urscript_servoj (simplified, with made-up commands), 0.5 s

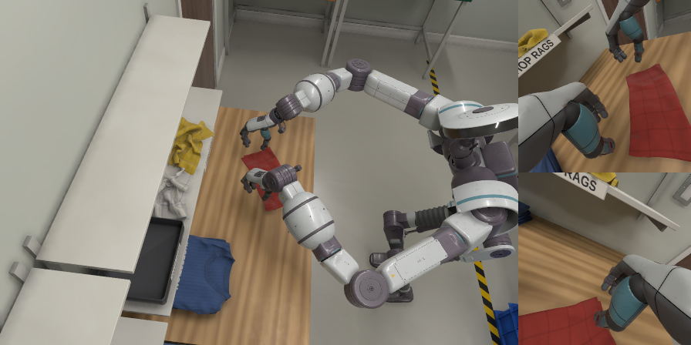R joints 118 40 -77 94 55 -77 66, 894 -146 904, 0 11 -99, 98 -18 -2, 48, tips 21 24 153, 30 92 154, 6 92 155. L joints 112 38 -68 92 72 -71 15, 854 90 897, -5 2 -100, -81 59 5, 47, tips 21 -25 153, 30 -92 155, 5 -92 155. Torso joints 296. Base. Camera 852 932 2194, 1 -59 -81, -99 -10 7
right: servoj([2.0619, 0.7029, -1.3409, 1.6340, 0.9666, -1.3511, 1.1491])
right: rq_move(153)
right: set_thumb([0.021, 0.024, 0.153])
right: set_index([0.030, 0.092, 0.154])
right: set_middle([0.006, 0.092, 0.155])
left: servoj([1.9521, 0.6672, -1.1786, 1.6119, 1.2487, -1.2374, 0.2643])
left: rq_move(155)
left: set_thumb([0.021, -0.025, 0.153])
left: set_index([0.030, -0.092, 0.155])
left: set_middle([0.005, -0.092, 0.155])
set_torso([0.296])
set_base([0.000, 0.000, 0.0000])

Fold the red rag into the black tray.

right: servoj([2.0866, 0.6813, -1.3691, 1.7976, 0.8624, -1.5874, 1.5442])
right: rq_move(144)
right: set_thumb([0.021, 0.022, 0.153])
right: set_index([0.030, 0.094, 0.154])
right: set_middle([0.006, 0.093, 0.155])
left: servoj([1.9577, 0.5962, -1.1309, 1.4750, 1.4583, -1.2448, -0.0972])
left: rq_move(146)
left: set_thumb([0.021, -0.022, 0.153])
left: set_index([0.030, -0.093, 0.155])
left: set_middle([0.005, -0.094, 0.155])
set_torso([0.295])
set_base([0.000, 0.000, 0.0002])
